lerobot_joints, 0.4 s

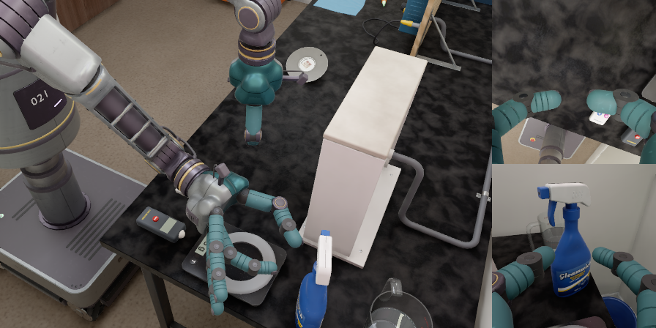R joints 0 75 2 93 -164 76 -115, 978 -142 183, 96 -22 -15, -23 -97 1, 56, tips 0 -44 232, 37 164 207, 0 40 234, -37 164 207. L joints -21 55 -28 87 2 43 117, 762 167 176, -1 3 -100, 42 -91 -3, 34, tips 0 33 208, 37 -162 208, 0 -30 211, -37 -164 207. Torso joints 167. Camera 1128 -597 973, -30 60 -74, 88 47 2
{"right_j1.pos": 0.0, "right_j2.pos": 74.7, "right_j3.pos": 2.1, "right_j4.pos": 93.1, "right_j5.pos": -163.8, "right_j6.pos": 75.6, "right_j7.pos": -115.4, "right_grip.pos": 28, "right_thumb_x.pos": 0.0, "right_thumb_y.pos": -43.8, "right_thumb_z.pos": 231.9, "right_index_x.pos": 36.8, "right_index_y.pos": 163.9, "right_index_z.pos": 206.7, "right_middle_x.pos": 0.0, "right_middle_y.pos": 40.4, "right_middle_z.pos": 234.3, "right_ring_x.pos": -36.8, "right_ring_y.pos": 163.8, "right_ring_z.pos": 206.7, "left_j1.pos": -20.6, "left_j2.pos": 55.0, "left_j3.pos": -28.3, "left_j4.pos": 86.5, "left_j5.pos": 1.9, "left_j6.pos": 43.3, "left_j7.pos": 116.5, "left_grip.pos": 17, "left_thumb_x.pos": 0.0, "left_thumb_y.pos": 32.6, "left_thumb_z.pos": 208.0, "left_index_x.pos": 36.8, "left_index_y.pos": -162.5, "left_index_z.pos": 208.3, "left_middle_x.pos": 0.0, "left_middle_y.pos": -30.1, "left_middle_z.pos": 210.9, "left_ring_x.pos": -36.8, "left_ring_y.pos": -164.0, "left_ring_z.pos": 206.9, "t1.pos": 167.3}

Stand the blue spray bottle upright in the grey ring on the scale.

{"right_j1.pos": -1.6, "right_j2.pos": 75.3, "right_j3.pos": -0.2, "right_j4.pos": 91.1, "right_j5.pos": -163.8, "right_j6.pos": 73.2, "right_j7.pos": -113.1, "right_grip.pos": 28, "right_thumb_x.pos": 0.0, "right_thumb_y.pos": -44.0, "right_thumb_z.pos": 232.2, "right_index_x.pos": 36.9, "right_index_y.pos": 163.2, "right_index_z.pos": 206.5, "right_middle_x.pos": 0.0, "right_middle_y.pos": 41.5, "right_middle_z.pos": 234.3, "right_ring_x.pos": -36.9, "right_ring_y.pos": 163.8, "right_ring_z.pos": 206.8, "left_j1.pos": -20.7, "left_j2.pos": 55.5, "left_j3.pos": -28.5, "left_j4.pos": 86.0, "left_j5.pos": 1.8, "left_j6.pos": 44.0, "left_j7.pos": 116.8, "left_grip.pos": 17, "left_thumb_x.pos": 0.0, "left_thumb_y.pos": 33.2, "left_thumb_z.pos": 208.2, "left_index_x.pos": 36.9, "left_index_y.pos": -164.6, "left_index_z.pos": 206.2, "left_middle_x.pos": 0.0, "left_middle_y.pos": -30.8, "left_middle_z.pos": 211.1, "left_ring_x.pos": -36.9, "left_ring_y.pos": -163.8, "left_ring_z.pos": 207.0, "t1.pos": 168.1}
